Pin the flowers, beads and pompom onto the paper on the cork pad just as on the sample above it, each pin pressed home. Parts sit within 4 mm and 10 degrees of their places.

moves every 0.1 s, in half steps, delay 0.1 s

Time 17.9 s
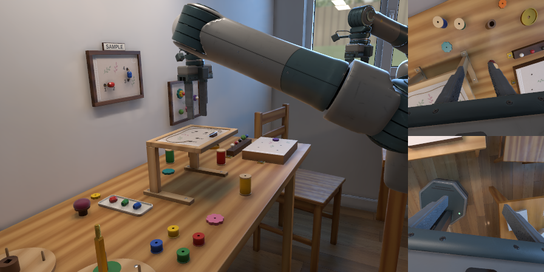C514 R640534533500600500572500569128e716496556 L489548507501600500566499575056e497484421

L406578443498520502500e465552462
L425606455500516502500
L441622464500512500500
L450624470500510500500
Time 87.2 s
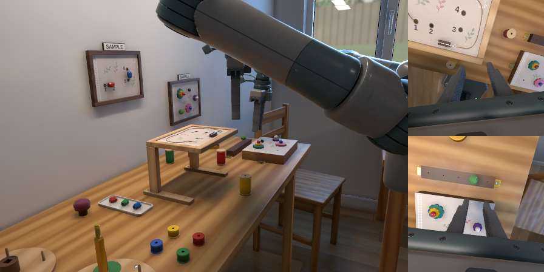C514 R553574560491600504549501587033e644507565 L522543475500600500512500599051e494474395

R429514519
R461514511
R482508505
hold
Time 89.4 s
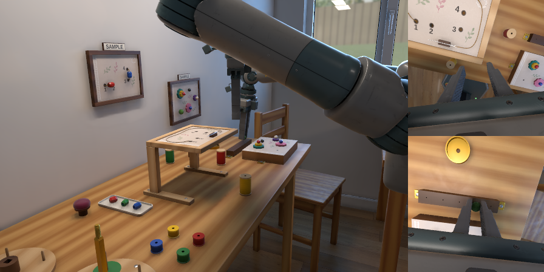C514 R539583564491599505549500587019e631513561 L522543475500600500512500599051e494474395

R502460498
R504440496
R505432492
R513442481e502464496
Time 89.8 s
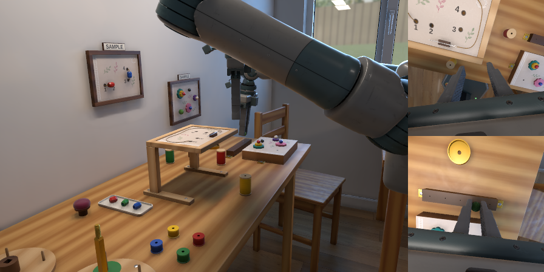C514 R539578563490599505549500587019e631511561 L522543475500600500512500599051e494474395

R516458475e510474499
R514476477e506484500
hold
hold
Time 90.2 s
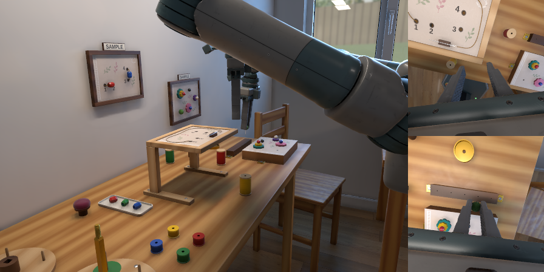C514 R541572560490599505549500587019e632506561 L522543475500600500512500599051e494474395

hold
hold
R516498475
R532496450
R554496416
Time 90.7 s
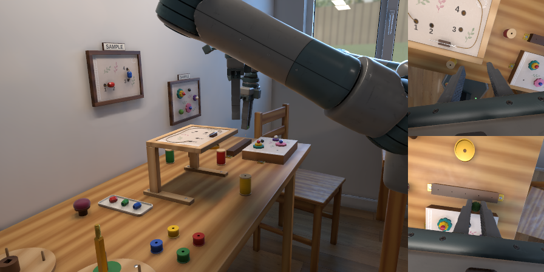C514 R541571559491599505549500587019e633506561 L522543475500600500512500599051e494474395

R568494393
R579496376
R583496370e535482508
R583498368e522480502
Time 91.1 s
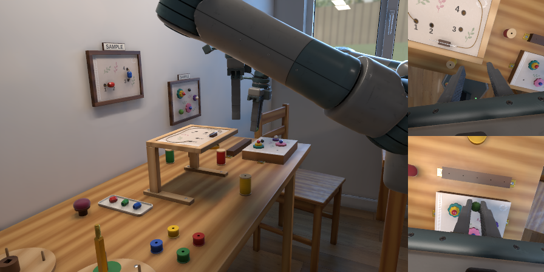C514 R550571545490599506549500587019e639504563 L522543475500600500512500599051e494474395

R581500372e516480501
R567512395
R549522426
R527522458
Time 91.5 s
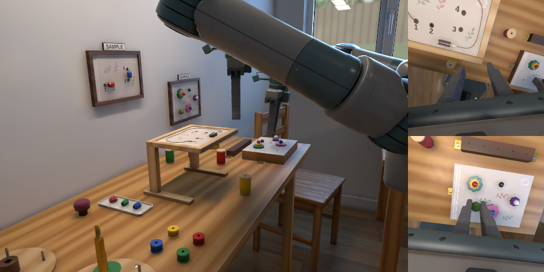C514 R562571525490599506549500587019e643501563 L522543475500600500512500599051e494474395

hold
hold
hold
hold
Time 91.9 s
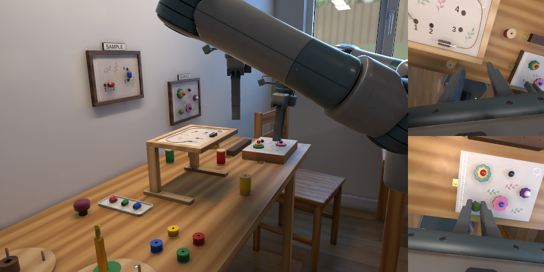C514 R565574521491599505549500587019e643502563 L522543475500600500512500599051e494474395

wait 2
R502500500
R502504500
R502508500
R502512500
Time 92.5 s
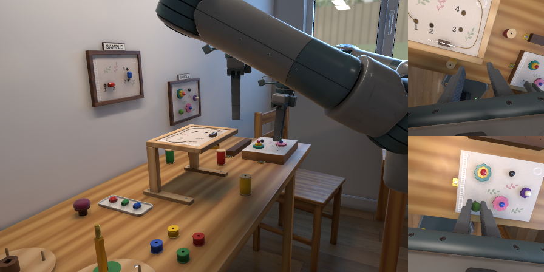C514 R565574520491599505549500587019e643502563 L522543475500600500512500599051e494474395

R502512500
R502512498
hold
hold
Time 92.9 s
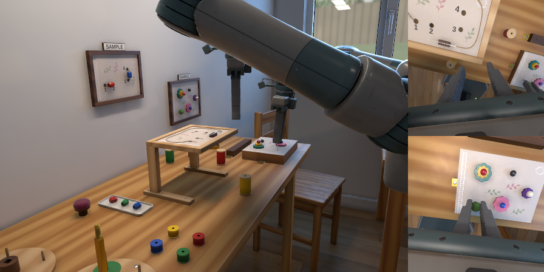C514 R566577521491599505549500587019e642503564 L522543475500600500512500599051e494474395

R502500500
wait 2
R500508498
R500518498
R500526498
